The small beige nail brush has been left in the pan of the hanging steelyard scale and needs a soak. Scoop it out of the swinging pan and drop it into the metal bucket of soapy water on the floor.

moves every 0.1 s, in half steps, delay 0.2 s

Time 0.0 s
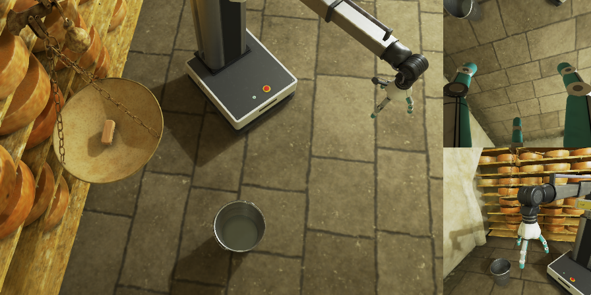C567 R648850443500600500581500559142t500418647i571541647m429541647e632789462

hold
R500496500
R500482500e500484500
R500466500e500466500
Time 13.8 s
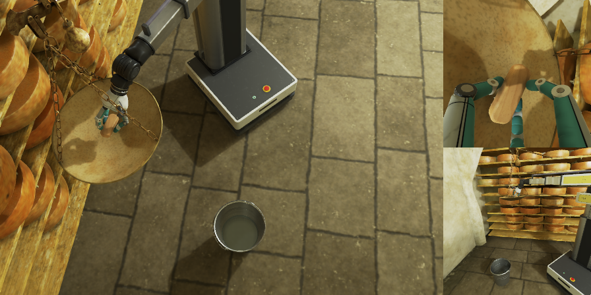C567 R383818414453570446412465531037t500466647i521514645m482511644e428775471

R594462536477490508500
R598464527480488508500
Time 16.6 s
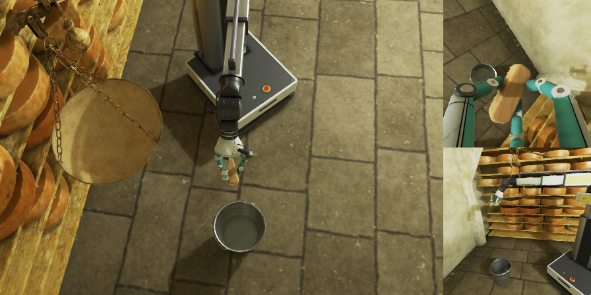C567 R492825365495582443405479478038t500466647i521514645m481511645e498775425

hold
hold
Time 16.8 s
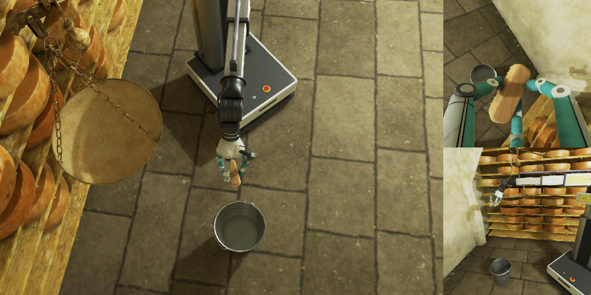C567 R493825365495582443405479478038t500466647i521514645m481511645e498775425

R500502500
R500508500e499510502
R500516500e500518500
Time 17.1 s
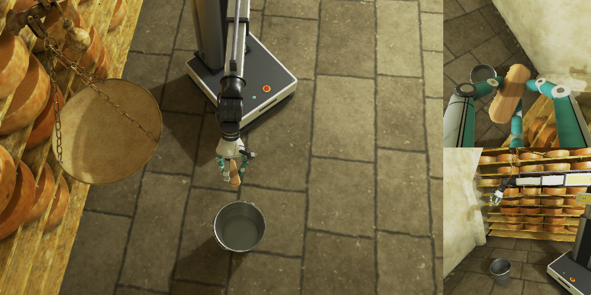C567 R493825365495582443405479478038t500466647i521514645m481511645e498775425

R500524500e500526500
R500530500e500532500
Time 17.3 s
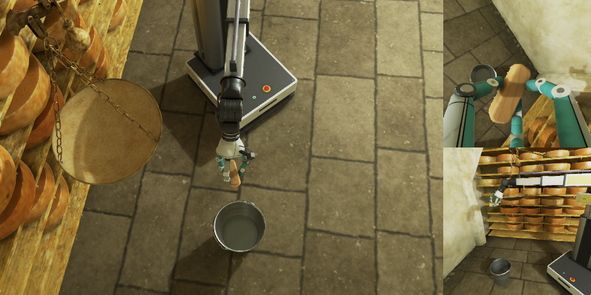C567 R493827365495582443405479478038t500466647i521514645m481511645e498776425

R500538500e500538500
R500544500e500542500
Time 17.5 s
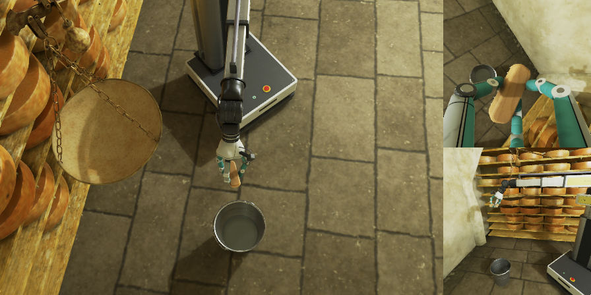C567 R493830365495582443405479478038t500466647i521514645m481511645e498780425

R500548500e499544497
R500552500e501544496
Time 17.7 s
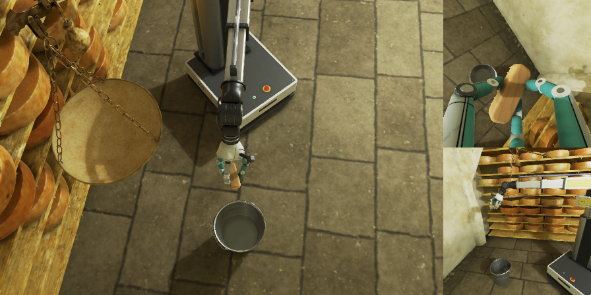C567 R493835365495582443405479478038t500466647i521514645m481511645e498784425

R500556500e499544494
R500554500e501544496
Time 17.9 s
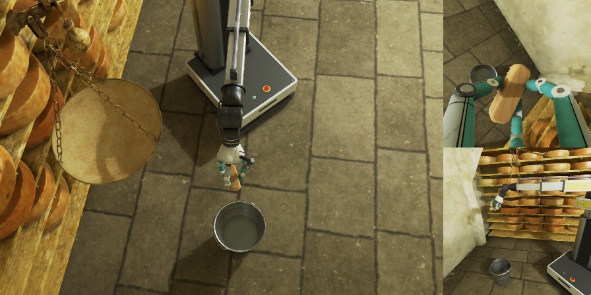C567 R493840365495582443405480478038t500466647i521514645m481511645e498789425

R500554500e499544497
R499554502e500544500
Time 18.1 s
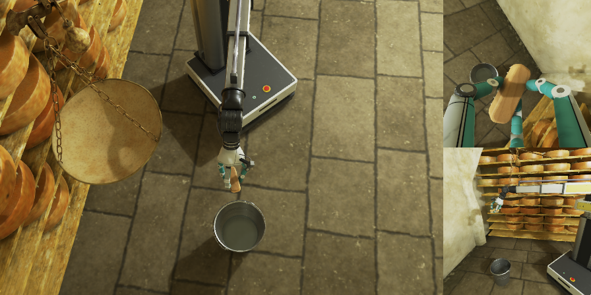C567 R493845365496583444405480478038t500466647i521514645m481511645e498794424

R500552500e500544500
R500550500e500544500
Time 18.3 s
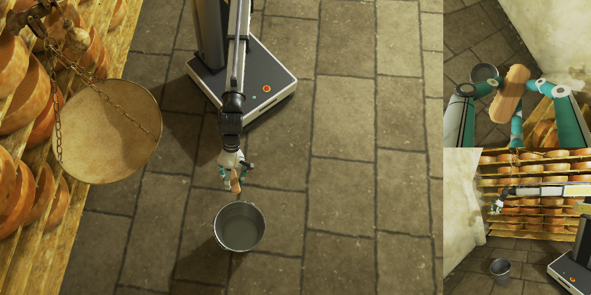C567 R493850365496583445405480477038t500466647i521514645m481511645e498799424

R500550500e500544500
R500554500e499544497
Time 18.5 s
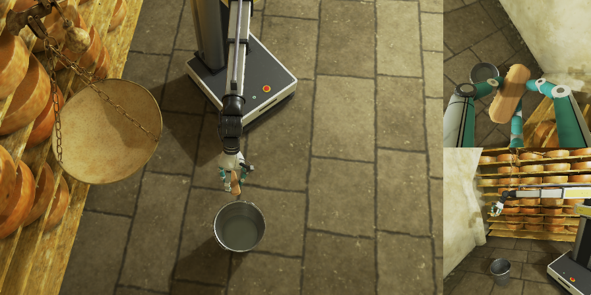C567 R493855365496583444405480478038t500466647i521514645m481511645e498804424

R500552500e500544500
R500552500e500544500
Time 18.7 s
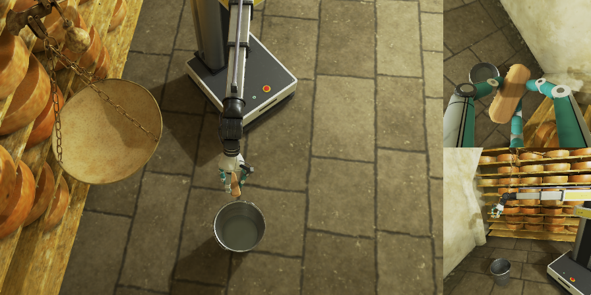C567 R493860365496583444405480478038t500466647i521514645m481511645e498809424

R500552500e500544500
R500552500e501544498
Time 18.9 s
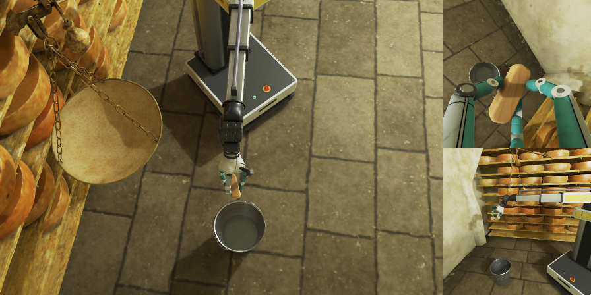C567 R493865365496583444405480478038t500466647i521514645m481511645e498814424

R500554500e500544500
R502554501e501544498
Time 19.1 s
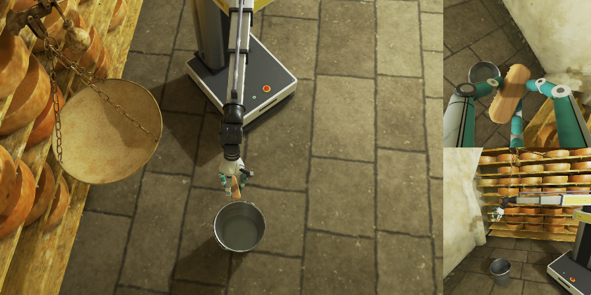C567 R493870365496583444405480478038t500466647i521514645m481511645e498819424

R500552500e502544501
R500552500e500544500
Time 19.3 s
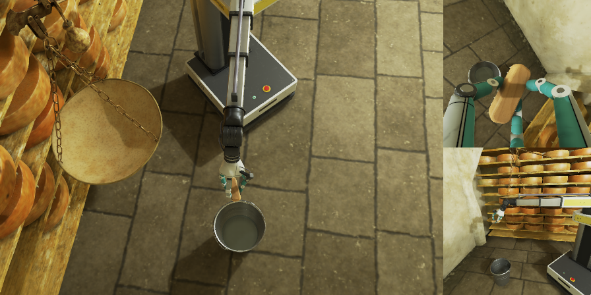C567 R493875365496583445405480477038t500466647i521514645m481511645e498824424

R499552502e500544500
R500552500e500544500
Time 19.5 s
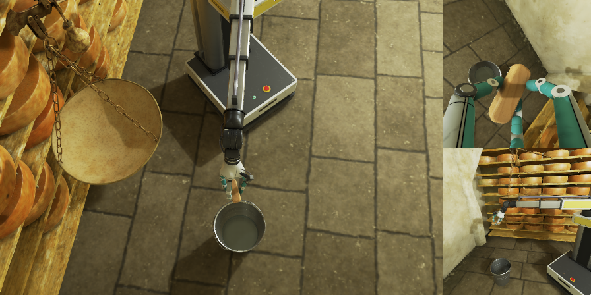C567 R493880365496583444405480478038t500466647i521514645m481511645e498829424

R500552500e500544500
R500552500e500544500
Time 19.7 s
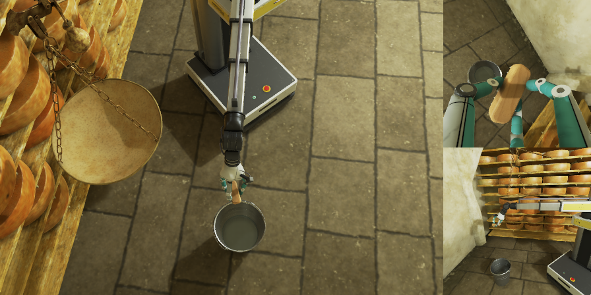C567 R493885365496583444405480478038t500466647i521514645m481511645e498834424

R500554500e501544498
R500552500e500544500
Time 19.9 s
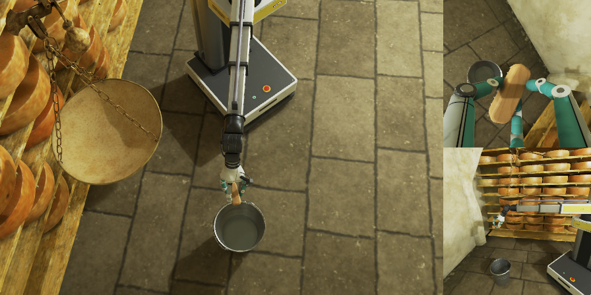C567 R493890365496583444405480478038t500466647i521514645m481511645e498839424

R500554500e500544500
R499550502e502544501
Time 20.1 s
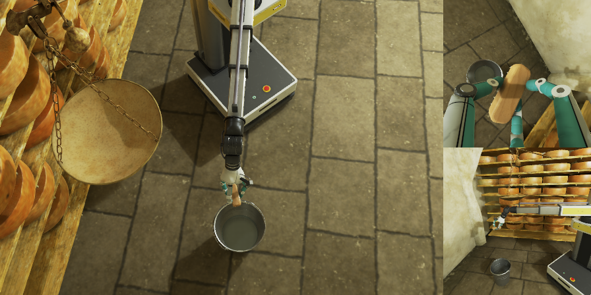C567 R493895365496583444405480478038t500466647i521514645m481511645e498844424

R500552500e500544500
R500552500e500544500
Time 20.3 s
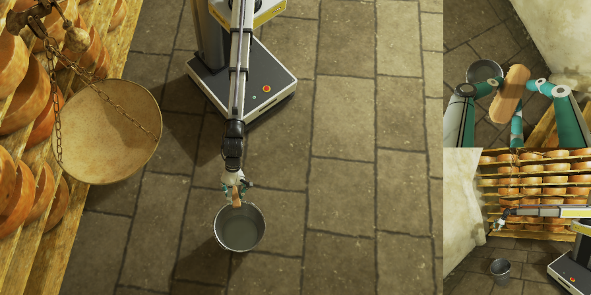C567 R493900365496583444405480478038t500466647i521514645m481511645e498849424

R500552500e501544498
R500552500e500544500
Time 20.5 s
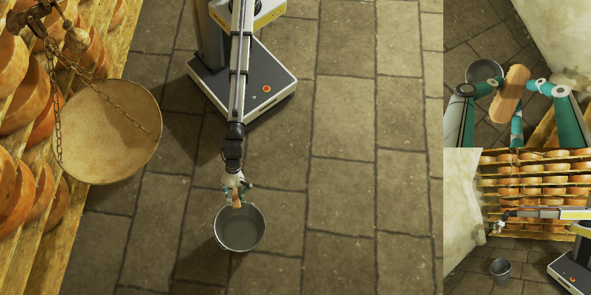C567 R493905365496583444405480478038t500466647i521514645m481511645e498854424

R500552500e500544500
R500550500e502544501
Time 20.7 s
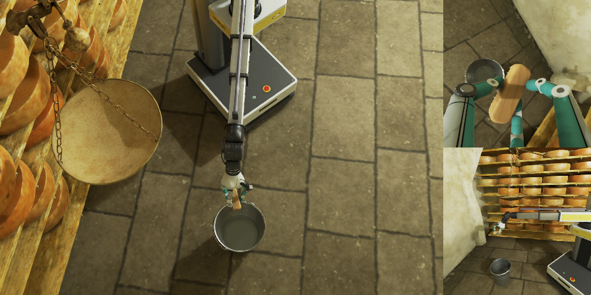C567 R493910365496583444405480478038t500466647i521514645m481511645e498859424

R502546501e502544504
R502540501e502544508
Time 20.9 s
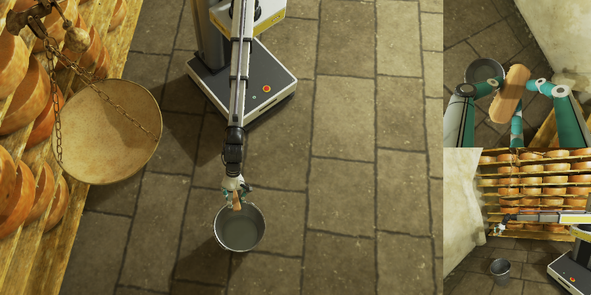C567 R493915365496583444405480478038t500466647i521514645m481511645e498864424

R500530500e501534506
R500522500e499522502
